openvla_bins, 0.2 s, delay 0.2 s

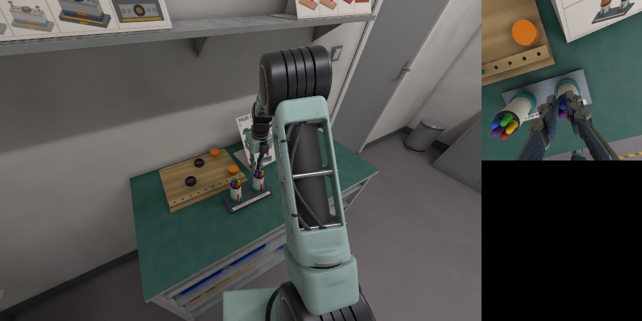R 69 35 819, -2 72 69, 89 -30 34, 17. Base. Camera 735, 0 -72 -69

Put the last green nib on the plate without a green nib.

127 119 120 128 128 128 32 128 128 128
